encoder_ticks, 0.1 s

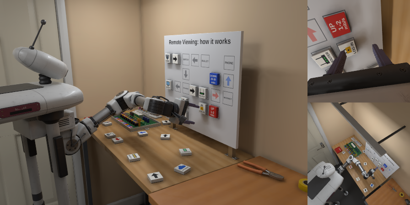R joints 5 115 79 104 134 100 3, 653 -456 181, 92 -22 -32, -31 12 -95, 68. Torso joints 433. Base. Camera -317 -1136 523, 70 68 -23, 69 -72 -3
2109,3357,2944,3231,3577,3185,2084,68,433,0,0,2048

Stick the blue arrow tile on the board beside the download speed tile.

2025,3325,2859,3291,3472,3206,2125,68,433,0,0,2048
